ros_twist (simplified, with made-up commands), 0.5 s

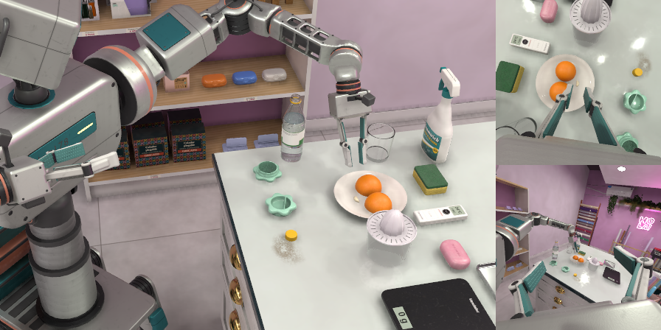R 377 -119 446, 33 94 -7, 87 -28 42, 144. L 639 525 128, 35 -26 -90, -67 -74 -5, 27. Camera 1121 -799 1216, -41 66 -63, 84 54 2

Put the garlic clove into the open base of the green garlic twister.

right_twist: {linear: {x: 0.000, y: 0.000, z: 0.000}, angular: {x: 0.00, y: 0.00, z: 0.00}}
right_gripper: {position: 0.144}
left_twist: {linear: {x: 0.013, y: -0.006, z: -0.057}, angular: {x: 0.00, y: 0.02, z: -0.03}}
left_gripper: {position: 0.027}
